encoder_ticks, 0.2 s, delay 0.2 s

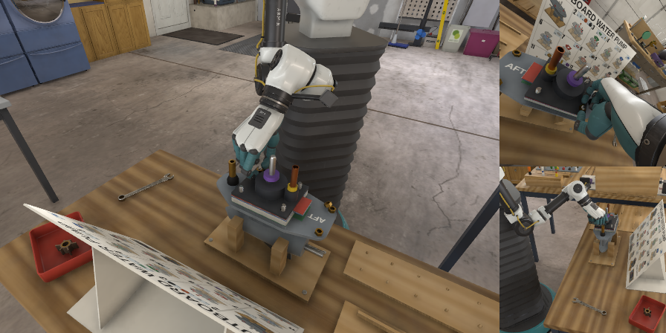R joints 10 5 105 -25 -92 49, 444 -337 191, -1 0 -100, 58 -82 0, 7, tips 18 31 106, 20 63 108, 7 43 72, -10 40 64, -21 39 58. Torso joints 450. Base. Camera 891 -458 562, -77 18 -61, 21 98 1
2158,2101,3240,1763,1006,2604,7,18,31,106,20,63,108,7,43,72,-10,40,64,-21,39,58,450,0,0,2048

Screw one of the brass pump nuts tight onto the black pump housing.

2123,2145,3290,1870,1055,2493,0,18,34,105,19,56,107,7,43,74,-10,40,66,-21,39,60,450,0,0,2048
